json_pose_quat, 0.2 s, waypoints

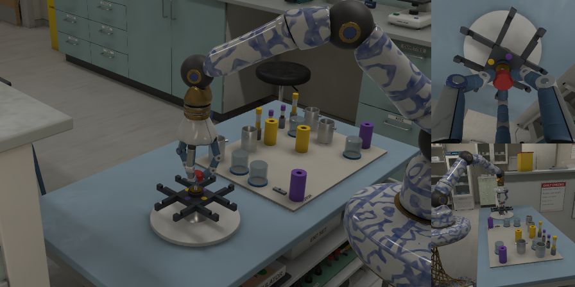R 493 323 131, 0 0 -100, -100 2 0, 26, tips 0 -21 145, 18 11 146, -18 10 146. Base. Camera -310 1124 764, 61 -66 -44, -72 -69 3
{"arm": {"position": [0.493, 0.323, 0.131], "rotation": [0.002, 0.698, -0.716, -0.001], "gripper": 0.026, "thumb": [0.000, -0.021, 0.145], "index": [0.018, 0.011, 0.146], "middle": [-0.018, 0.010, 0.146]}, "base": [0.000, 0.000, 0.000]}

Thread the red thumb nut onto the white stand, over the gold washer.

{"arm": {"position": [0.493, 0.324, 0.130], "rotation": [-0.002, 0.702, -0.712, -0.002], "gripper": 0.022, "thumb": [0.000, 0.011, 0.125], "index": [-0.021, -0.011, 0.111], "middle": [0.019, -0.014, 0.113]}}
